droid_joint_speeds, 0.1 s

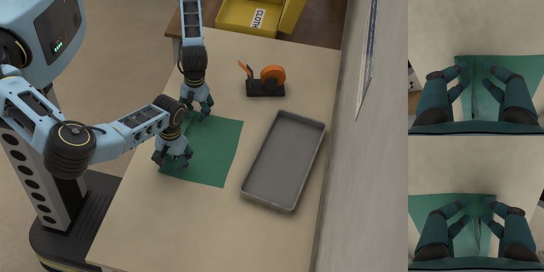R joints 81 31 -109 99 -103 68 72, 432 -99 29, 0 0 -100, -100 1 0, 22, tips 18 -19 131, 19 19 131, -19 18 131, -19 -19 131. L joints 76 33 -103 99 -105 72 68, 436 105 29, 0 0 -100, 100 -2 0, 23, tips 19 20 131, 19 -20 131, -19 -20 131, -19 20 131. Torso joints 808. Base. Camera 750 -859 1145, -18 61 -77, 96 28 0

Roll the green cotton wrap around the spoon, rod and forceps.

[-0.01, -0.05, 0.04, -0.20, 0.07, 0.00, -0.17, 0.80, 0.000, 0.000, 0.000, 0.000, 0.000, 0.000, 0.000, 0.000, 0.000, 0.000, 0.000, 0.000, 0.00, -0.07, 0.04, -0.20, 0.06, 0.00, -0.15, 0.79, 0.000, 0.000, 0.000, 0.000, 0.000, 0.000, 0.000, 0.000, 0.000, 0.000, 0.000, 0.000, 0.000, 0.000, 0.000, 0.00]
